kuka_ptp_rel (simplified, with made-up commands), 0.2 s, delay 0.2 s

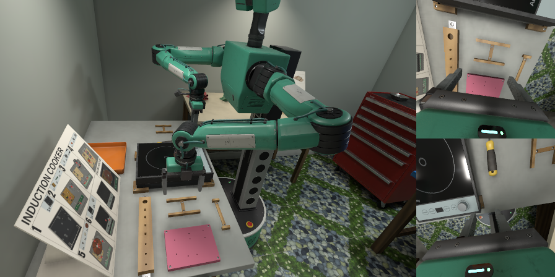R joints 87 6 -98 121 84 -85 116, 329 72 172, 0 -1 -100, 0 -100 1, 44. L joints 102 85 -118 113 84 -75 -61, 448 496 132, 0 0 -100, -100 0 0, 108. Torso joints 680. Base. Camera 561 1035 661, -27 -82 -50, -96 24 12

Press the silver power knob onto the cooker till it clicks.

END
